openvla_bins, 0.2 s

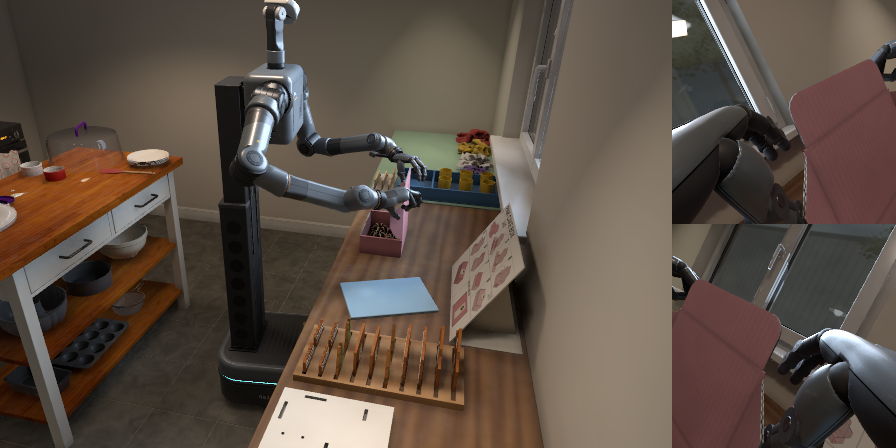R 238 -50 1698, 48 54 70, 78 -62 -6, 61, tips 17 8 124, 27 86 125, 6 85 125, -13 40 67. L 295 -164 1928, 24 95 -18, -61 30 73, 60, tips 17 -8 124, 27 -86 125, 6 -85 125, -13 -40 67. Base. Camera 891, 2 -90 -44

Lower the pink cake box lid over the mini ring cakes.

123 123 141 139 145 138 139 128 136 128 128 124 128 128 124 127 128 128 128 118 132 120 118 107 126 140 129 121 127 128 132 128 128 131 127 128 128 127 128 128 128
